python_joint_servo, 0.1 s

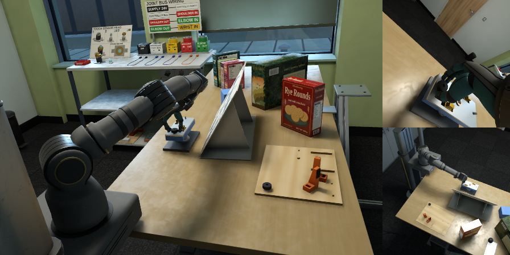R joints 42 69 56 54 -15 76 -92, 571 -63 94, 0 0 -100, 10 99 0, 31, tips 12 18 104, 20 61 105, 6 61 105. Torso joints 469. Base. Camera -431 -480 586, 86 30 -41, 29 -95 -9
arm.servo_j([0.740, 1.207, 0.983, 0.939, -0.256, 1.331, -1.605])
arm.gripper.move(0.031)
arm.move_thumb(0.012, 0.018, 0.104)
arm.move_index(0.020, 0.061, 0.105)
arm.move_middle(0.006, 0.061, 0.105)
torso.move(0.469)
base.move(0.000, 0.000, 0.000)

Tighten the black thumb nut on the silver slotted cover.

arm.servo_j([0.742, 1.205, 0.982, 0.943, -0.254, 1.325, -1.597])
arm.gripper.move(0.028)
arm.move_thumb(0.012, 0.020, 0.104)
arm.move_index(0.020, 0.059, 0.105)
arm.move_middle(0.006, 0.058, 0.105)
